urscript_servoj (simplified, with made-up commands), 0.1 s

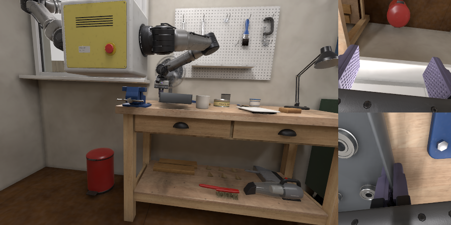R joints 106 37 -124 128 -93 62 -104, 383 -147 953, -3 3 -100, -19 98 4, 3. L joints -11 127 29 97 129 -98 24, 416 417 1325, 0 0 -100, 0 100 0, 94. Torso joints 348. Base. Camera -631 -401 998, 97 18 -15, 19 -98 4
right: servoj([1.8443, 0.6506, -2.1604, 2.2293, -1.6163, 1.0789, -1.8156])
right: rq_move(248)
left: servoj([-0.1921, 2.2243, 0.5068, 1.7007, 2.2454, -1.7031, 0.4114])
left: rq_move(0)
set_torso([0.348])
set_base([0.000, 0.000, 0.0000])

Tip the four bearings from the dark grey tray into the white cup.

right: servoj([1.8976, 0.6762, -2.0915, 2.1977, -1.4338, 1.1080, -1.8301])
right: rq_move(255)
set_base([0.000, 0.000, -0.0002])
